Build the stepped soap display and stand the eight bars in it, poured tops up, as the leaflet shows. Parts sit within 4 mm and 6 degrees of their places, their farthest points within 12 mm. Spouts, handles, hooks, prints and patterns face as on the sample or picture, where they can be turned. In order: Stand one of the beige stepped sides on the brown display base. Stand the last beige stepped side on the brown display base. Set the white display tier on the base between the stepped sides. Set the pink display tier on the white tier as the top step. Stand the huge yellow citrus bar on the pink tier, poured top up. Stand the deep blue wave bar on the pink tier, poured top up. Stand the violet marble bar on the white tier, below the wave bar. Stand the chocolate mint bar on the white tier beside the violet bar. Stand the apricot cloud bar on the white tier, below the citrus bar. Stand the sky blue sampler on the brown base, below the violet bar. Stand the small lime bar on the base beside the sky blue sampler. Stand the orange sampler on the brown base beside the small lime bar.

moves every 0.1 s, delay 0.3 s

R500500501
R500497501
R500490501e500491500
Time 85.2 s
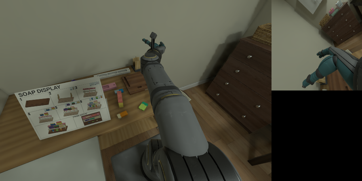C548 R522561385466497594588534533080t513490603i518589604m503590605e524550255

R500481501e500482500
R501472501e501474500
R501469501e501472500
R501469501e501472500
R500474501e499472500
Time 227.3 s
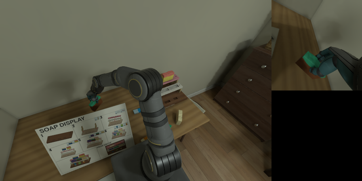C548 R437647362510599493412512547020t513523604i520556605m505556605e509560311

R509495505502524496500
R505497502502525497500
R503498501503525498500
R502500502503525498500
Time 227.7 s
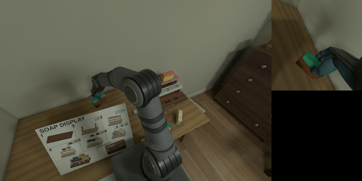C548 R441645364512599491427515567020t513523604i520556605m505556605e507557306

R502502503504524499500
R504505504504525499500
R506506505504525500500
R508508507504525500500
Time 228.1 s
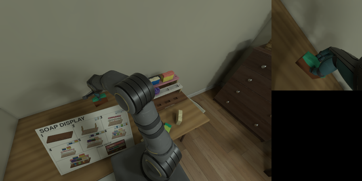C548 R442645365512599491453514587020t513523604i520556605m505556605e500557299

R509510508504525500500
R510512509504525500500t501518494
R510513509504525501500
R511514510504524501500
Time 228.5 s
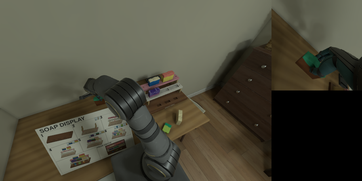C548 R444647367510599492476510597020t513523604i520556605m505556605e496558297

R511514510504524501500
R512515510503524501500
R512515510503525501500
R512515511503525501500
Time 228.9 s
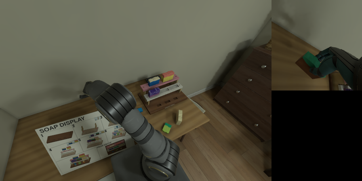C548 R448652370507600494508505600020t512523604i520556605m505556605e488563295

R512516511503525501500
R512517511503525502500
R512517510502524502500
R512517510502524502500
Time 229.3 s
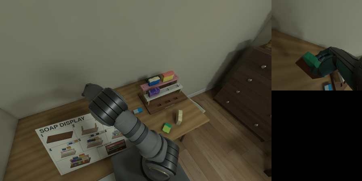C548 R451657373505600496533502594020t512523604i520556605m505556605e484567296

R511518510502524502500
R510518509502522501500
R508517507501520501500
R506516505501515501500
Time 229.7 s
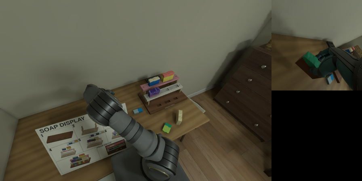C548 R455664377501600498561501579020t512523604i520556605m505556605e478575300

R504514503500510501500
R502510501
hold
R501501500
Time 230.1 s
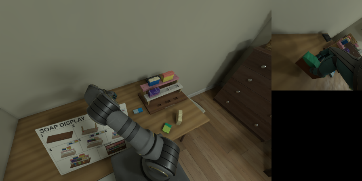C548 R457670379500600499575501566020t512523604i520556605m505556605e476582304

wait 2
R501503500501500500500
R501506500502500500500
R501508500e499503501
R501507500
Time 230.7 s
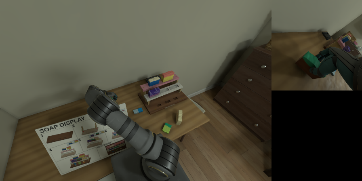C548 R457671379500600499576501565020t512523604i520556605m505556605e475583304

R501506500
R501505500
R501504500
R501503500
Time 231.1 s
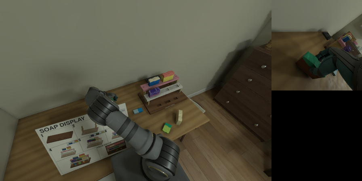C548 R457673379500600501576500565020t512523604i520556605m505556605e475584304

hold
hold
Rt501514496i499491497m500493497
Rt500505499i500497499m500498499
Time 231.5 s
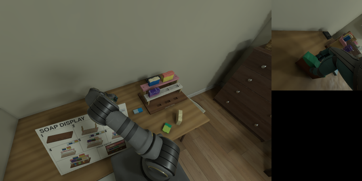C548 R457675379500600501576500565020t512523604i520555605m505556605e475585305

Rt500499500i500501500m500501500
Rt500499500i500502500m500501500
Rt500498500i500502500m500502500
Rt500498500i500502500m500502500
Rt500495500i500506500m500506500
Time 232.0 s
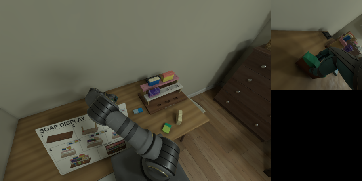C548 R457675379500600501576500565024t512521604i520557605m505557605e475585305

Rt500494500i500507500m500506500
Rt501495500i500505500
hold
hold
hold
